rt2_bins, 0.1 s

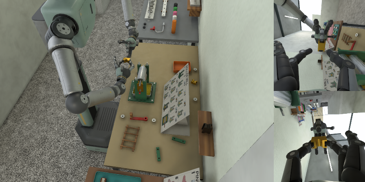R 330 -19 328, 0 100 0, -100 0 2, 23, tips 0 -22 144, 23 78 145, 0 19 146, -23 77 145. L 330 45 335, 0 -100 1, 0 -1 -100, 40, tips 0 30 145, 23 -101 131, 0 -28 147, -23 -95 135. Base. Camera 595 -995 1277, -13 61 -78, 99 15 -5

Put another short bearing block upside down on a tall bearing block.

0 128 128 128 128 128 128 238 128 128 128 128 128 128 128 128 128 128 128 128 128 128 128 128 128 128 174 128 128 128 128 127 127 128 128 128 128 128 128 128 128 128
